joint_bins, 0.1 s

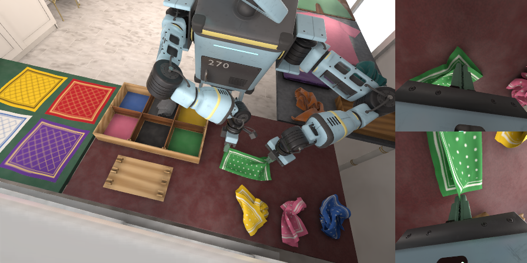R joints 114 -3 -114 102 69 -71 23, 398 73 53, 30 1 -96, 96 -2 30, 2. L joints 107 59 -107 120 77 -73 15, 403 278 53, 0 0 -100, 75 67 0, 2. Torso joints 446. Base. Camera 785 -43 793, -51 -4 -86, -22 97 9

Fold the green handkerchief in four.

126 125 125 131 121 126 136 0 125 129 127 130 124 130 135 0 128 128 128 128
